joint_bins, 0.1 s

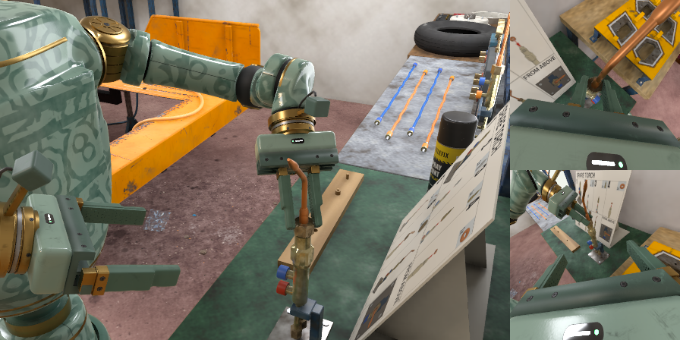R joints 87 71 -85 139 -131 30 -155, 428 -115 286, 54 75 -37, 81 -58 0, 110. L joints 70 38 -57 106 96 -79 25, 538 76 231, 38 -59 -71, -83 -55 1, 26. Torso joints 374. Base. Camera 719 -432 602, -39 78 -48, 90 44 -1

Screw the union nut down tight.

128 128 128 128 128 128 128 255 128 128 128 127 128 128 128 52 128 128 128 128
